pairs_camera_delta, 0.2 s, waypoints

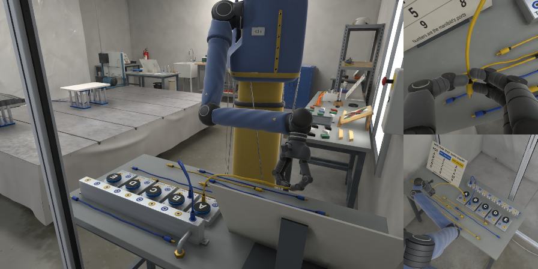R 317 198 944, -19 98 -5, -58 -7 81, 3, tips 0 -15 158, 15 7 160, -15 14 160. Base. Camera 605, 0 -94 -34

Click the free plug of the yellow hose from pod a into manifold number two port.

position x=-16 y=-20 z=-3 rotation rx=-3.4 ry=-8.7 rz=-0.9 grip=-3 thumb thumb_x=+0 thumb_y=+2 thumb_z=-1 index index_x=+0 index_y=-2 index_z=-1 middle middle_x=+0 middle_y=-2 middle_z=+0 | base forward=+0 left=+0 turn_left=+0.0
